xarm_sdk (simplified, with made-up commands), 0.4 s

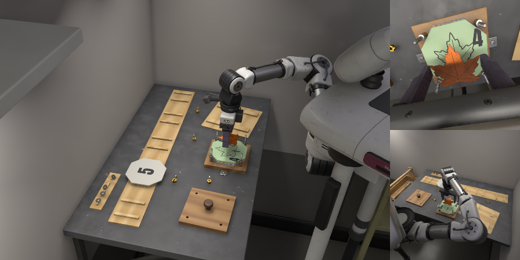R 562 104 99, 1 0 -100, 58 -82 1, 78. Base. Camera -222 960 987, 60 -53 -60, -66 -75 1
arm.set_servo_cartesian([561.7, 103.9, 99.1, 179.7, -0.2, 35.3])
arm.set_gripper_position(606)
base.move(0.0, 0.0, 0.0)

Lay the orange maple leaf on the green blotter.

arm.set_servo_cartesian([563.1, 103.7, 66.8, 179.7, -0.1, 35.3])
arm.set_gripper_position(603)
